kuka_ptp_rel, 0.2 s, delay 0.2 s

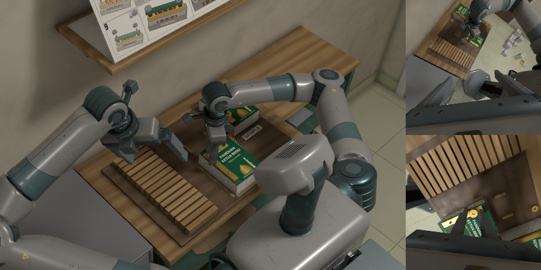R joints 75 45 -77 117 -99 97 10, 537 -217 84, 0 0 -100, 86 -51 0, 32. L joints 108 42 -65 121 125 -86 41, 416 86 418, -4 -45 -89, -74 -59 33, 128. Torso joints 732. Base. Camera -319 632 1512, 49 -46 -74, -65 -76 5

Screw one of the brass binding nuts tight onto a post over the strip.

R: PTP_REL {A1 0.57, A2 0.17, A3 -0.76, A4 0.10, A5 0.24, A6 -0.60, A7 -23.89}
